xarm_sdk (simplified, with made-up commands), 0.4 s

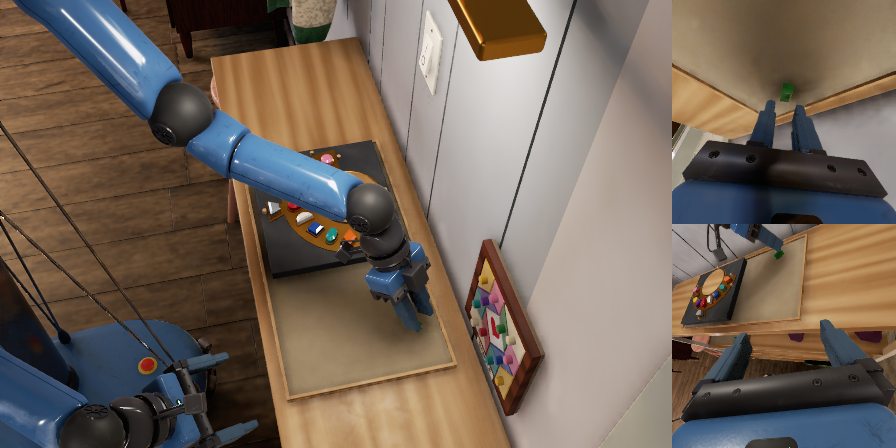R 497 -161 989, 49 66 -58, 64 -72 -28, 94. L 729 69 927, 44 -19 -88, 40 92 0, 26. Base. Camera 752 -556 1981, -15 58 -80, 97 25 0
right.set_servo_cartesian([497.2, -160.9, 989.1, -154.4, -50.3, 21.4])
right.set_gripper_position(850)
left.set_servo_cartesian([729.0, 68.9, 926.9, 179.9, 28.4, 156.3])
left.set_gripper_position(232)
base.move(0.0, 0.0, 0.0)

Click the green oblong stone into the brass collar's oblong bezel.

right.set_servo_cartesian([497.4, -161.2, 989.0, -154.4, -50.3, 21.4])
left.set_servo_cartesian([729.0, 69.0, 918.7, 179.9, 28.4, 156.2])
base.move(0.1, -0.1, 0.0)
